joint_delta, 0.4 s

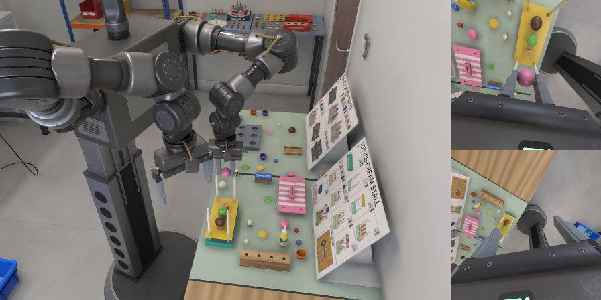R joints 139 36 -126 129 -62 27 -154, 415 -260 436, 0 0 -100, -47 -88 0, 110. L joints 94 3 -111 123 -71 -7 136, 356 51 213, 0 0 -100, -95 -31 0, 33. Torso joints 858. Base. Camera 781 -744 1019, -37 69 -62, 89 46 -2

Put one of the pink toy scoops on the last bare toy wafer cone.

R503501501499499504499500 L414469442406535429438467 T498 B500500500
